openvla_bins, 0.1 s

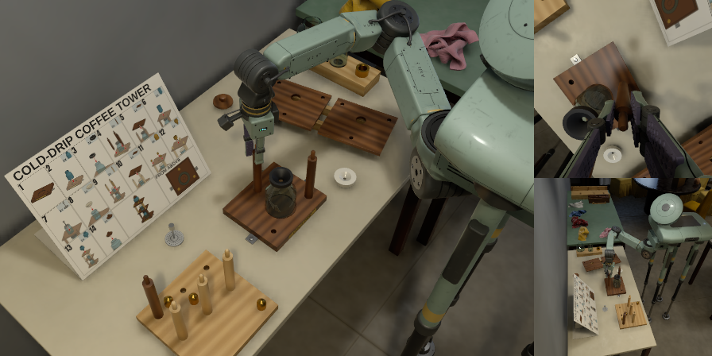R -24 -59 1310, -1 63 78, -35 -73 59, 20. Base. Camera 1156, 0 -62 -78

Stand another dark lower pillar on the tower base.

128 129 129 128 128 128 20 128 128 128
